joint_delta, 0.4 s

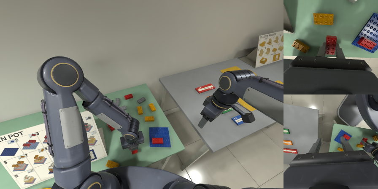R joints -4 0 4 112 -21 72 -26, 346 -243 294, 0 0 -100, -65 76 0, 66. L joints -10 42 19 135 -67 34 -65, 281 79 65, 0 0 -100, 40 -91 0, 30. Torso joints 506. Base. Camera 50 8 759, 67 7 -74, 10 -99 0

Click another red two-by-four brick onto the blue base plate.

R500499500500500500500500 L423569495330640562698470 B500500500
